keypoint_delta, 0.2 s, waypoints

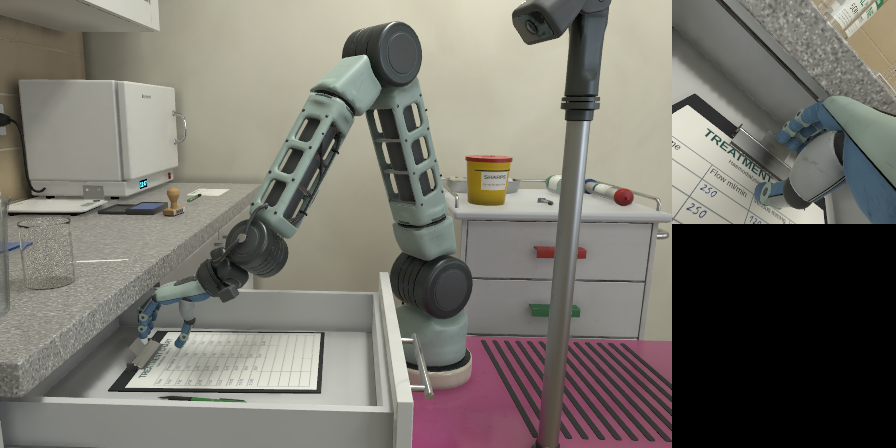R -283 363 844, -31 95 0, -95 -31 0, 44, tips 13 11 104, 18 68 106, 3 68 105, -10 68 102, -23 70 92. Camera 1166, 0 20 98, 100 -1 0

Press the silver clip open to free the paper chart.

R491515500504501500496498500t500500499i500500500m500500500r500501500l500499500
